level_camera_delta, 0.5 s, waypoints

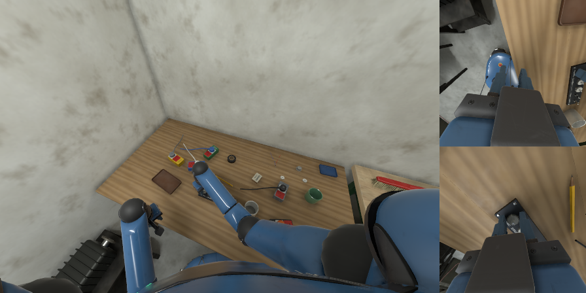R -89 800 364, 0 100 0, 75 0 66, 30. L -290 719 185, -3 99 12, 74 -6 67, 30. Base. Camera 831, 0 75 66, 100 0 0

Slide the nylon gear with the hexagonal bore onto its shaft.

R540433506500500500510 L500500500500500500499 B500500501
